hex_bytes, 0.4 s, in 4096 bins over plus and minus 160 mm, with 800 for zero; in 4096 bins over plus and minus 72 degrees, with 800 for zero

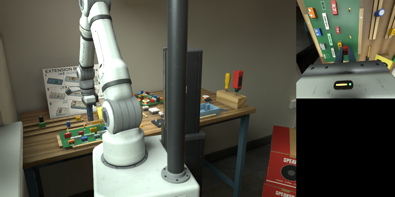R -294 461 1125, 0 100 0, -43 1 90, 14. Base. Camera 544, -1 31 95, 100 2 0

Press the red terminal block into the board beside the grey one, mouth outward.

59F44287F7F980780FFFF800800800
